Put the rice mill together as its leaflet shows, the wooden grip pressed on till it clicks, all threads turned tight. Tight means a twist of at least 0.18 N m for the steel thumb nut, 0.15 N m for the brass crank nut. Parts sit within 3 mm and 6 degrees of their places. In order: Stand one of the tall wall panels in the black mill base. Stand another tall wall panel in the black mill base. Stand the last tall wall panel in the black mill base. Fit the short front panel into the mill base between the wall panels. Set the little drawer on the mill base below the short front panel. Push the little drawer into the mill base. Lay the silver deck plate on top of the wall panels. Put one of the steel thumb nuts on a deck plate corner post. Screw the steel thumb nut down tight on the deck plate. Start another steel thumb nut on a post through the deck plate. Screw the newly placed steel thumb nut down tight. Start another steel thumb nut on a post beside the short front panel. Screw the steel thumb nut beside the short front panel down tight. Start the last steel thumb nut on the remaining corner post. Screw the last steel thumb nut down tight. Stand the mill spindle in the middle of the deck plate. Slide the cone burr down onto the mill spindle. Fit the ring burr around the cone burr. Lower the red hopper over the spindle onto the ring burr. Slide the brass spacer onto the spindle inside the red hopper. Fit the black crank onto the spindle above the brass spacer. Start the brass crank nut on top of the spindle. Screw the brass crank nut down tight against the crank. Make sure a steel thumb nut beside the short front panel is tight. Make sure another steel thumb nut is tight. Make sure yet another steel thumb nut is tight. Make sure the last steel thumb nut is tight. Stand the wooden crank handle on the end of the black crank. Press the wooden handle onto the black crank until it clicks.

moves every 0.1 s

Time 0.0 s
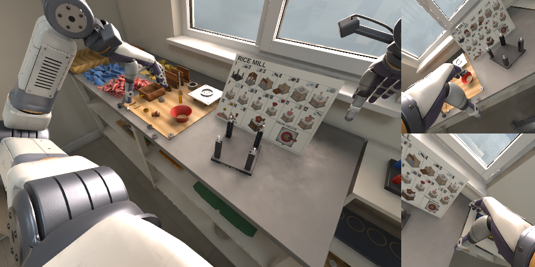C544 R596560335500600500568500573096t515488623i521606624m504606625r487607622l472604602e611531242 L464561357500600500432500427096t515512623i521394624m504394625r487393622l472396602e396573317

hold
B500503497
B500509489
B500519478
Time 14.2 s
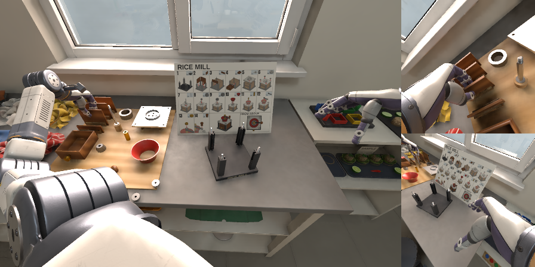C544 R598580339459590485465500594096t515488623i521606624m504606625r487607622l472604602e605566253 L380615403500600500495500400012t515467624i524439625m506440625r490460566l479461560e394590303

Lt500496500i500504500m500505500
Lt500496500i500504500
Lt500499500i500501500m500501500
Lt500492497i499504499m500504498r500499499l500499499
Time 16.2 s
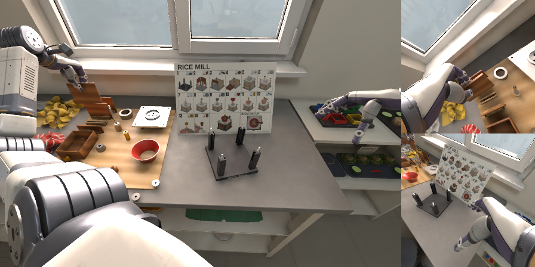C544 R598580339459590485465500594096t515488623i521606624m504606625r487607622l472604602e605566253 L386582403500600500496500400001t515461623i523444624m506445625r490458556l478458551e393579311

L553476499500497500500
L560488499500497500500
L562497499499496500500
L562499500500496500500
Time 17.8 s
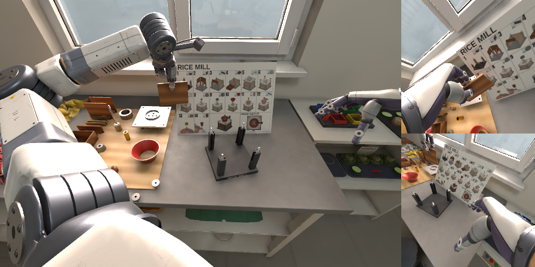C544 R598580339459590485465500594096t515488623i521606624m504606625r487607622l472604602e605566253 L479577389499600501514501401001t515461623i523444624m506445625r490457556l478458550e406550332

L557499474499497499500e535462523
L557499473499497499500e539463522
L557499473500497499500e544461520
L556499473500497500500e549458517
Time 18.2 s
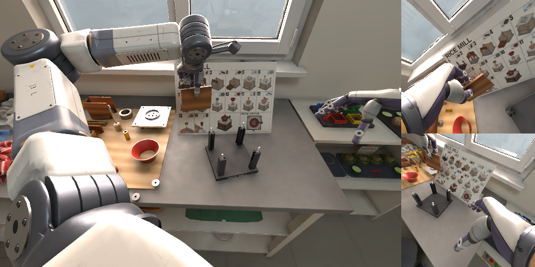C544 R598580339459590485465500594096t515488623i521606624m504606625r487607622l472604602e605566253 L501577379500600500518500402001t515461623i523444624m506445625r490457556l478458550e420535340

L556499472500497500500e554459514
L556500473500497500500e557459509
L551508475499497499500e556465505
L544517479499497499500
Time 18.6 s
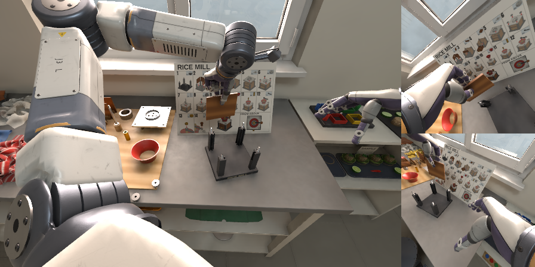C544 R597580339459590485465500594096t515488623i521606624m504606625r487607622l472604602e605566253 L521579369500600500522500402001t515461623i523444624m506445625r490457556l478458550e441520344

L529525486
L513528494
L502521499
hold
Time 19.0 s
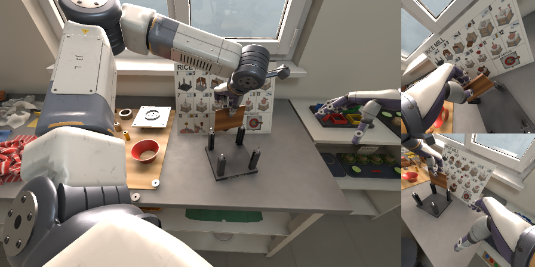C544 R597580339459590485465500594096t515488623i521606624m504606625r487607622l472604602e605566252 L526588366500600500523500403001t515461623i523444624m506445625r490457556l478458550e452518346

L499501500
hold
hold
hold
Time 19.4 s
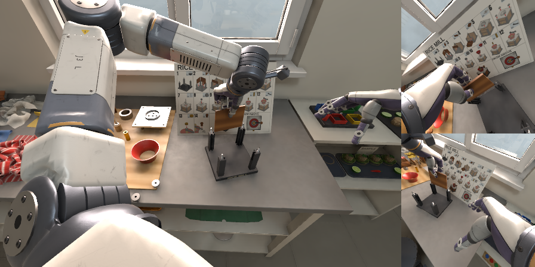C544 R597580339459590485465500594096t515488623i521606624m504606625r487607622l472604602e605567253 L526588366500600500523500403001t515461623i523444624m506445625r490457556l478458550e451519346

hold
L499500501
hold
L500500501
hold
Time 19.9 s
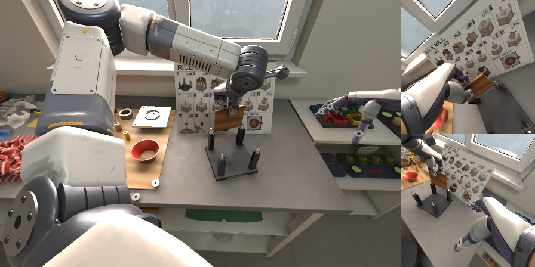C544 R598580339459590485465500594096t515488623i521606624m504606625r487607622l472604602e605567253 L526588366500600500523500403001t515461623i523444624m506445625r490457556l478458550e451519346

hold
hold
L499501502500503500500
L498503504500506500500t500484494m500510495
L498505504500507499500
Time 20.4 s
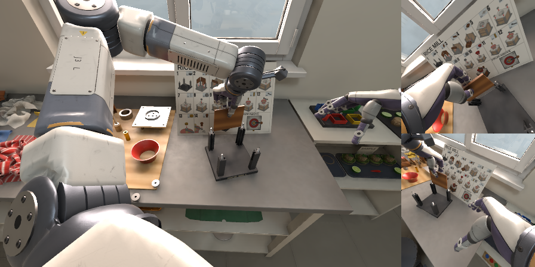C544 R598580339459590485465500594096t515488623i521606624m504606625r487607622l472604602e605567253 L526589367500600500518500402001t515461623i523444624m507445625r490457556l478458550e450519346

L499506503500505499500
L499506501
L500507500
L500507500
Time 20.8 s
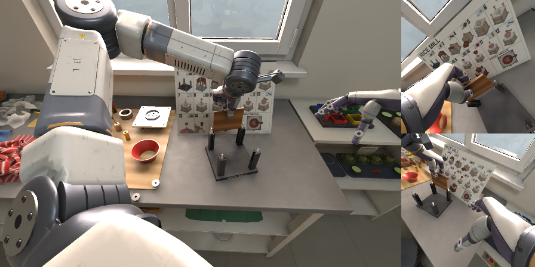C544 R598580339459590485465500594096t515488623i521606624m504606625r487607622l472604602e605567253 L526591368501600500515499401001t515461623i523444624m507445625r490457556l478458550e448521346

L500507500
L500505500
hold
hold
hold
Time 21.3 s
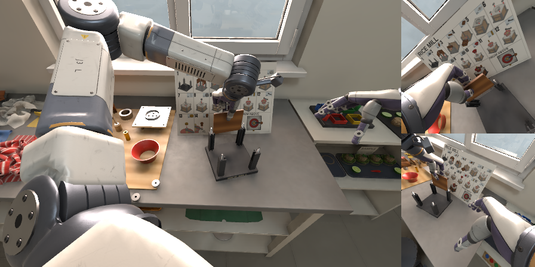C544 R598580339459590485465500594096t515488623i521606624m504606625r487607622l472604602e605567253 L526593368501600500515499401001t515461623i523444624m507446625r490457556l478458550e449521347

hold
L500512499501500500500e506497499
L500524499502500501500e512498501
L501535498503500502500
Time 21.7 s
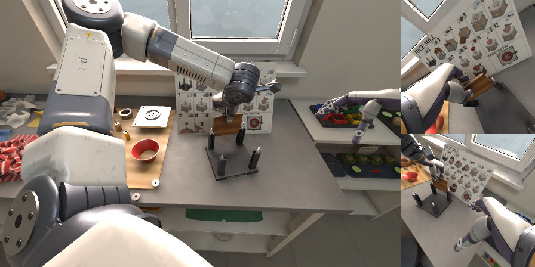C544 R598580339459590485465500594096t515488623i521606624m504606625r487607622l472604602e605566253 L526598367500600501515501401001t515461623i523444624m507446625r490457556l478458550e451520347

L501536498503500502500
L501535498503499501500
L500529499
L500521500501500500500
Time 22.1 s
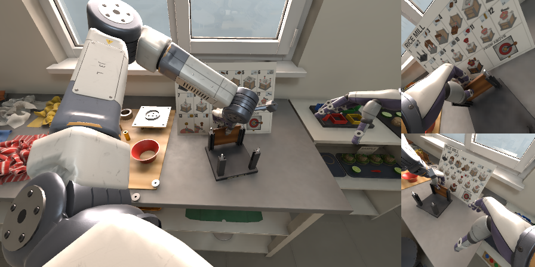C544 R598580339459590485465500594096t515488623i521606624m504606625r487607622l472604602e605566253 L526611367499600504516504401001t515461624i523444624m507446625r490457556l478458550e457524349

L500514500
L500507500
hold
L500500500
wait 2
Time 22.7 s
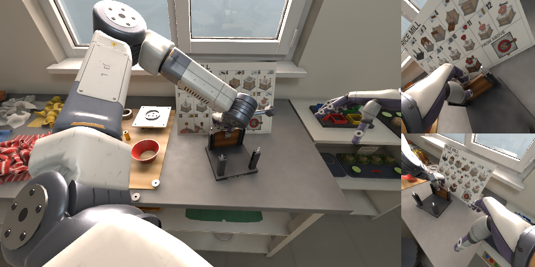C544 R598580339459590485465500594096t515488623i521606624m504606625r487607622l472604602e605566253 L526613367499600504516505401002t516461624i523444625m507445625r490457556l478458550e459526350

hold
Lt501487495i499505498m499507496
Lt500496499i500502500m499503499
Lt500501500i500499500m500499500
L500499500t500503500i500497500m500497500
L500490500t500505500i500495500m501495500
L500478500t500509500i500491500m500490500r500501502l500502504
L500463500i500494500r500502506l500501503
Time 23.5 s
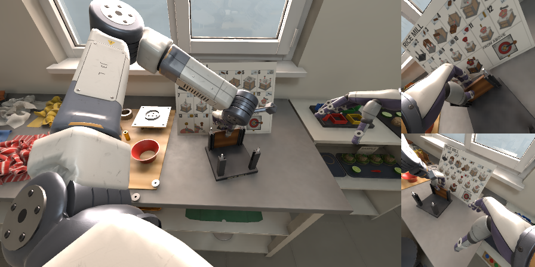C544 R597580339459590485465500594096t515488623i521606624m504606625r487607622l472604602e605566252 L526610367499600504516505401013t515467624i523438625m507439625r490457557l478459551e457524349

L500455499m499495500r500501504l501502506
L500450500i501499501l501501503e486483490
L500452500r500500502l500500502e487485491
L500461500l500500502
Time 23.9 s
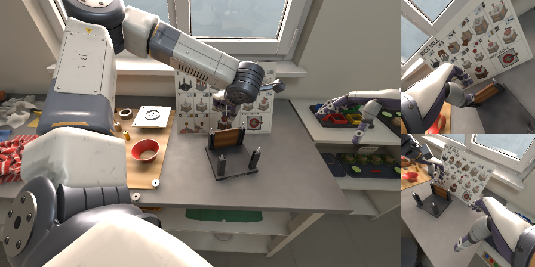C544 R598580339459590485465500594096t515488623i521606624m504606625r487607622l472604602e605566253 L526592367499600505516505401022t515472624i524434625m507434625r490459561l478460556e452517346

L501472500r500500502
L500485500r500500502
Lr500500502l500500502
Lr500500502
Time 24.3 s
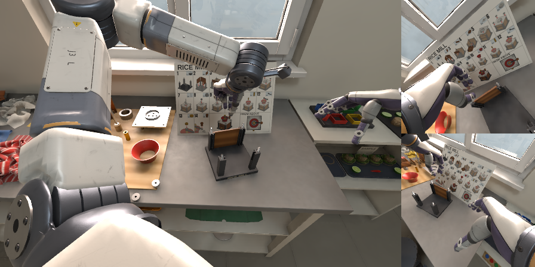C544 R598580339459590485465500594096t515488623i521606624m504606625r487607622l472604602e605566253 L526584367499600504516505401022t515472624i524435626m507434625r490459564l478461558e450514344

Ll501500501
Lr500501501
Lr500501501
hold
L501500500
hold
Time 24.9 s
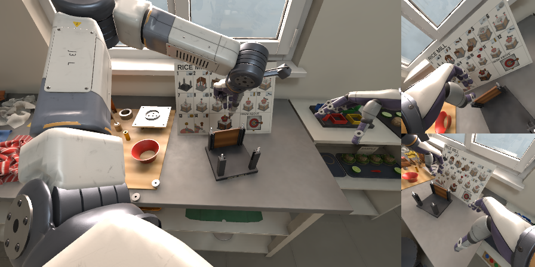C544 R598580339459590485465500594096t515488623i521606624m504606625r487607622l472604602e605566253 L526584367499600504516505401022t515472624i524435626m507434625r490460566l479461559e450514344

hold
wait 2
L500499502
L498495506
L496489514500501499500e489504500
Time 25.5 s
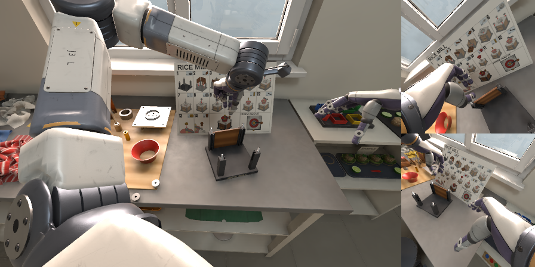C544 R598580339459590485465500594096t515488623i521606624m504606625r487607622l472604602e605566253 L526584368498600504516505401022t515472624i524435626m507434625r490460566l479461559e450514344

L493483522501502498500e482507500
L489478530501503497500e476510499
L483472537501504497500e471513498
L475467544501504497500e466515496
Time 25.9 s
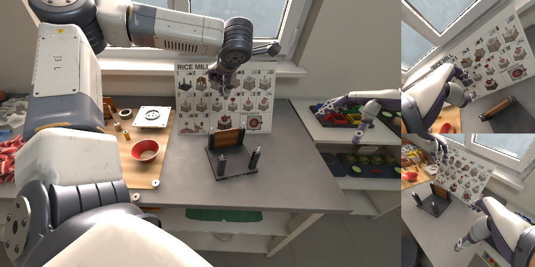C544 R597580339459590485465500594096t515488623i521606624m504606625r487607622l472604602e605566253 L521574380502600505511505401022t515472624i524435626m507434625r490460566l479461559e442518343

L465464549502504498500e463518495
L454463554503504498500e460522493
L441464556503504498500e458527491
L428468556503503498500e457532489
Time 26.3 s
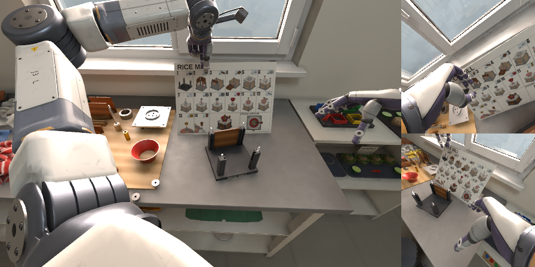C544 R598580339459590485465500594096t515488623i521606624m504606625r487607622l472604602e605566253 L503560401506600508506507400022t515472624i524435626m507434625r490460566l479461559e427525341

L414474555504503499500e457535486
L402482551504503500500e459537484
L394494543e462541482
L388506535502502502500e466545481
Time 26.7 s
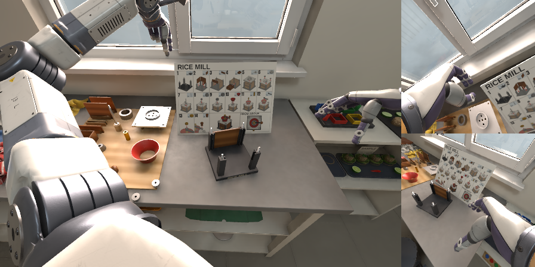C544 R598580339459590485465500594096t515488623i521606624m504606625r487607622l472604602e605566253 L465554420507599511503511401022t515472624i524435626m507434625r490460566l479461559e411540335

L384519527501501503500
L386531517500502504500
L391542508498501503500
L398551499497502503500e484544479
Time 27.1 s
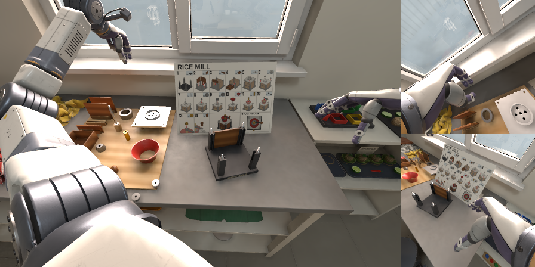C544 R598580339459590485465500594096t515488623i521606624m504606625r487607622l472604602e605566253 L422567426504599510501510400022t515472624i524435626m506434625r490460566l479461559e401558328

L409557492497502503500
L420559486496502504500
L434558483496502503500
L447553483496502502500
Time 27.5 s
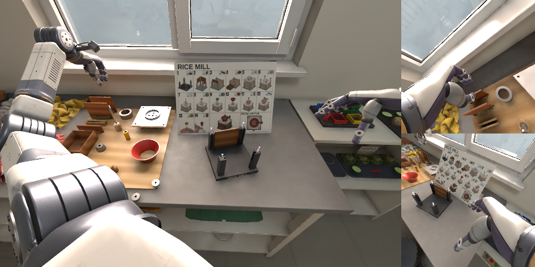C544 R598580339459590485465500594096t515488623i521606624m504606625r487607622l472604602e605566253 L393589420501600504498504400022t515472624i524435626m506434625r490460566l479461559e398572320

L458548483497502502500
L470537486497502501500e501519491
L481526489e502515495
L491514494499501500500
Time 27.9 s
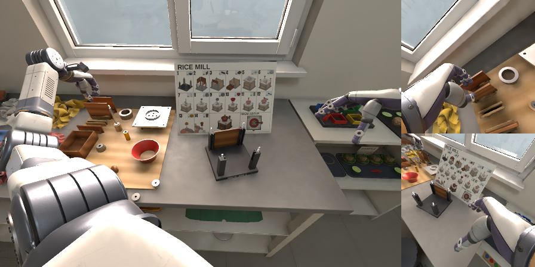C544 R598580339459590485465500594096t515488623i521606624m504606625r487607622l472604602e605566253 L382603415500600501496501400022t515472624i524435626m506434625r490460566l479461559e397580316

hold
hold
hold
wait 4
L499508500499500501500
